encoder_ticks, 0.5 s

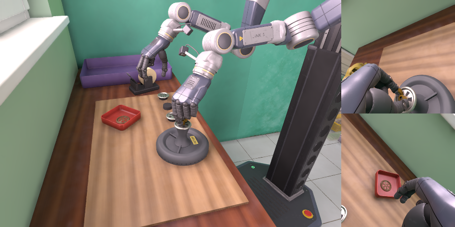R joints 14 18 -2 95 8 -76 -11, 529 -270 160, 0 0 -100, 100 0 0, 57, tips 15 10 124, 24 83 125, 6 83 125, -10 40 66, -22 40 60. L joints -70 50 73 67 -65 -54 30, 554 -18 116, 0 0 -100, -96 -27 0, 0, tips 20 -37 124, 16 -59 125, 7 -44 64, -10 -41 57, -21 -40 52. Torso joints 703. Base. Camera 841 435 477, -40 -74 -54, -88 48 -1
2212,2253,2023,3129,2141,1178,1918,57,15,10,124,24,83,125,6,83,125,-10,40,66,-22,40,60,1256,2615,2880,2808,1312,1433,2388,0,20,-37,124,16,-59,125,7,-44,64,-10,-41,57,-21,-40,52,703,0,0,2048

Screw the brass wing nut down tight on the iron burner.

2212,2254,2023,3130,2141,1176,1917,57,15,10,124,24,83,125,6,83,125,-10,40,65,-22,40,59,1326,2554,2855,2883,1771,1395,1716,0,15,-66,111,21,-33,113,7,-44,63,-10,-43,56,-21,-41,51,702,0,0,2048
